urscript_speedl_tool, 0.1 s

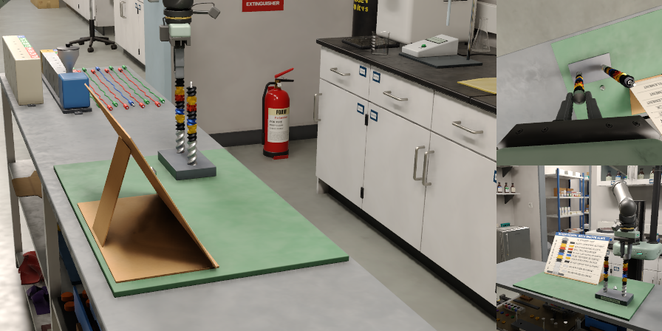R -163 416 1959, 0 100 0, 18 0 -98, 23. Base. Camera 661, 0 32 95, 100 -1 0

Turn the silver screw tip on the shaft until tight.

speedl(in_tool([-0.002, -0.003, 0.001, 0.00, -0.01, 2.24]), a=5)
rq_move(255)
set_base([0.000, 0.000, 0.00])
